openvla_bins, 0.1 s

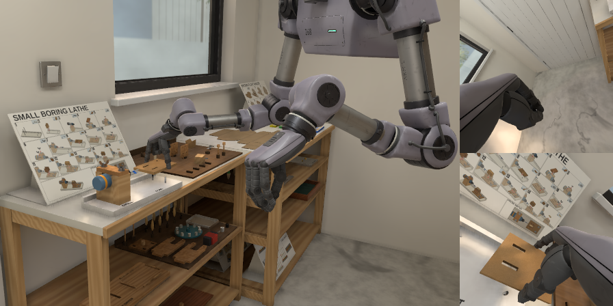R -255 34 1479, -5 97 25, -82 -19 55, 59, tips 15 -4 125, 25 96 127, 5 45 63, -12 42 56, -28 40 51. L 68 93 776, 4 99 10, 97 -6 25, 0, tips 14 -41 123, 21 -51 125, 5 -50 125, -11 -51 122, -29 -52 109. Base. Camera 493, 4 -97 -25

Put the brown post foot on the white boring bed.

127 134 118 128 128 128 115 128 128 128 128 128 128 128 128 128 128 128 128 128 128 128 128 128 128 128 128 128 1 128 128 128 128 128 128 128 128 128 128 128 128 128 128 128 128 128 128
